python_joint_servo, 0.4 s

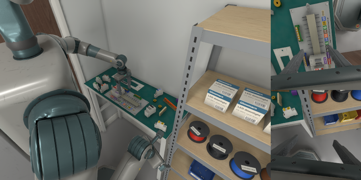R joints -18 9 -17 143 1 -95 20, 372 -161 133, 46 12 -88, 3 -99 -12, 128. L joints 38 65 -66 110 -118 74 152, 461 411 97, 0 -1 -100, -95 -30 0, 87. Torso joints 901. Base. Camera 122 -442 883, 34 67 -66, 87 -49 -5
right.servo_j([-0.308, 0.156, -0.291, 2.496, 0.012, -1.658, 0.343])
right.gripper.move(0.128)
left.servo_j([0.661, 1.135, -1.150, 1.921, -2.053, 1.292, 2.646])
left.gripper.move(0.087)
torso.move(0.901)
base.move(0.000, 0.000, 0.000)

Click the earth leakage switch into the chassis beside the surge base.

right.servo_j([-0.310, 0.156, -0.292, 2.495, 0.010, -1.654, 0.343])
left.servo_j([0.770, 0.865, -1.201, 1.894, -2.122, 1.464, 2.779])
left.gripper.move(0.060)
torso.move(0.902)
